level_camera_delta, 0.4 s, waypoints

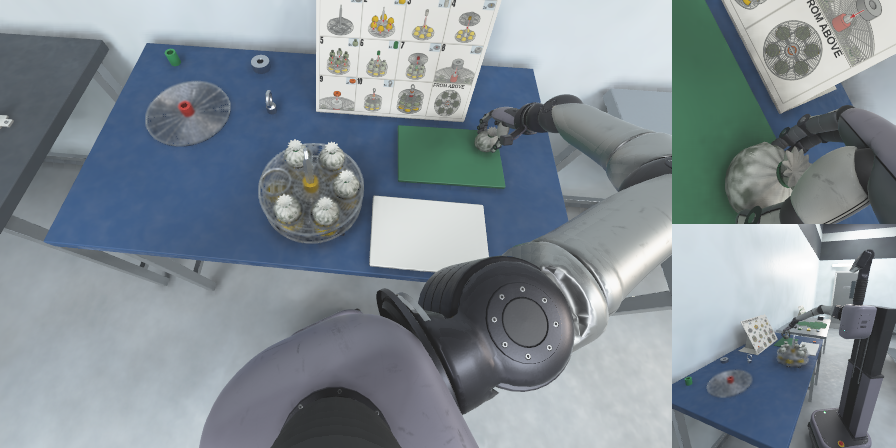R 395 608 500, 0 100 -1, -26 1 97, 51, tips 13 4 105, 20 66 106, 5 68 105, -8 34 56. Base. Head -24 67. Camera 643, 0 92 39, 100 0 0

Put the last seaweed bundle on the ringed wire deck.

R490466503500500500480t501516499i499495499m500492499r500500497 B500500500
